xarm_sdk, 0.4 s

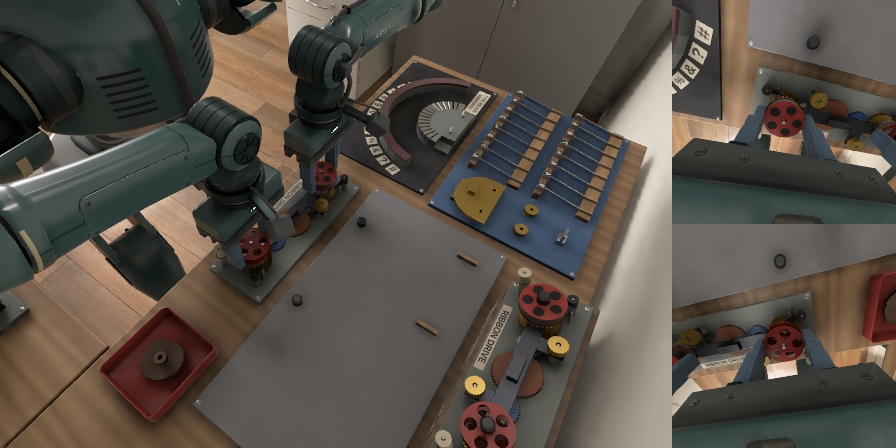R 334 -88 49, -1 0 -100, 0 -100 0, 51. L 334 80 49, -1 0 -100, 0 -100 0, 51. Base. Camera 604 -290 550, -31 49 -81, 82 57 2
right.set_servo_cartesian([333.8, -88.0, 49.2, -180.0, 0.4, -0.1])
right.set_gripper_position(393)
left.set_servo_cartesian([333.7, 79.8, 49.2, -179.7, 0.5, -0.2])
left.set_gripper_position(393)
base.move(0.0, 0.0, 0.0)

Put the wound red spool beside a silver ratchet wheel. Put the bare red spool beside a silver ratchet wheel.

right.set_servo_cartesian([333.8, -88.0, 45.1, -179.9, 0.5, -0.1])
right.set_gripper_position(319)
left.set_servo_cartesian([333.7, 79.8, 45.2, -179.8, 0.5, -0.2])
left.set_gripper_position(316)
base.move(-0.1, 0.1, 0.0)
